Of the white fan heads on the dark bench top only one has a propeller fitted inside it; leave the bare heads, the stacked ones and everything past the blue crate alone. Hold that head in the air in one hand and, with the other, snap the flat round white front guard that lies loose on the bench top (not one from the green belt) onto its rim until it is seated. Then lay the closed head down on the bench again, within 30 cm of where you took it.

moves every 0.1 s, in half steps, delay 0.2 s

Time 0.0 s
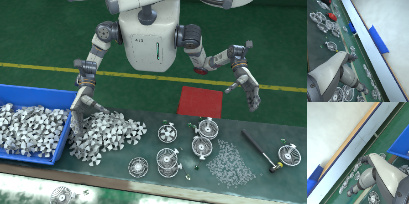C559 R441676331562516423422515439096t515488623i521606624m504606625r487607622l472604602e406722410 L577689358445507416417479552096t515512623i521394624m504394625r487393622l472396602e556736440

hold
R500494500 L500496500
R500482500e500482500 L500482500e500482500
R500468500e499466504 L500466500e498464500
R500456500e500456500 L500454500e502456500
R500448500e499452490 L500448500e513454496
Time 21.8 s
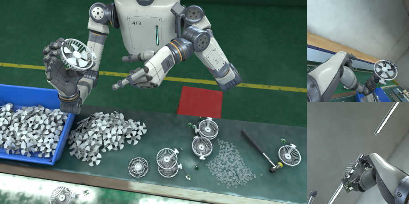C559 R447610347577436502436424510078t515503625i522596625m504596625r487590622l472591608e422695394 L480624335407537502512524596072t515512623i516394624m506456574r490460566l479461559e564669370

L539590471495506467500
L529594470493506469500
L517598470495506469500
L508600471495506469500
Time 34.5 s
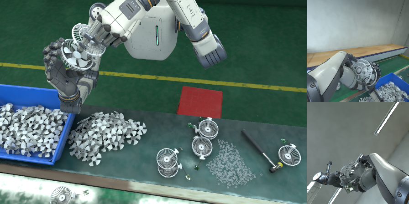C559 R447610347577436502436424510078t515502625i522595625m504596625r487589622l472591608e422695394 L461595346426568496524532592056t515501624i515406625m506455564r490458558l478459553e538629364

L486516498
L472530498502502498500
L464534497
L468530497
L476524498e496508497
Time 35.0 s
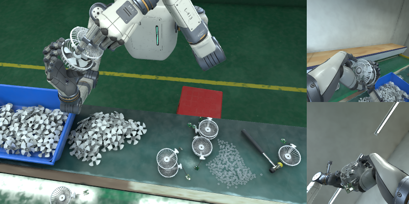C559 R447610347577436502436424510078t515502625i522595625m504596625r487589622l472591608e422695394 L457599346427568497525531592056t515501624i515406625m506455564r490458558l478459553e536632363

L482518499e506504499
L488510498
L492508499
L494506501
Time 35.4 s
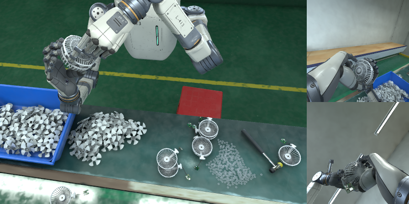C559 R447610347577436502436424510078t515502625i522595625m504596625r487589622l472591608e422695394 L452604346427568497525531592056t515501624i515406625m506455564r490458558l478459553e536633363

L494506501
Rt503554487i497468498 L496506499
L498506500t499491500i501510501r500499500
L500508500
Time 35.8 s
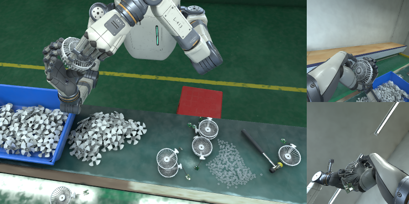C559 R447610347577436502436424510078t515502625i522595625m504596625r488590622l472591608e422695394 L451605345427568497525531592056t515501624i515405625m506455564r490458558l478459553e535634362

L502506500
hold
L500504500
hold
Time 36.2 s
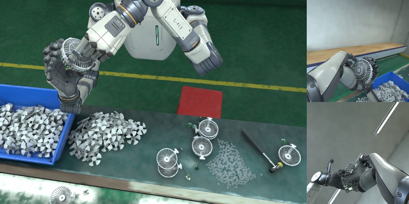C559 R447610347577436501436424510078t515502625i521595625m504595625r487589622l472591608e422695394 L451606345427568497525531592055t515500624i516405625m506455564r490458558l478459553e536635362

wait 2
L500502500
L500500500
hold
Lt501492501
hold
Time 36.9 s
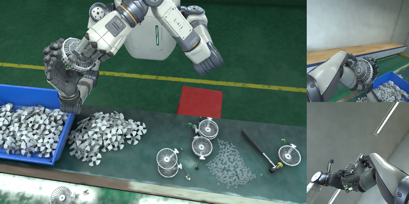C559 R447610347577436501436424510078t515502625i521595625m504595625r487589622l472591608e422695394 L452606345427568497525531592055t515500624i516405625m506455564r490458558l478459553e536634362

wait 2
Lt500496501i500505501
Lt499500500i500499500
Lt500502500i500498500
Lt500504500i500496500
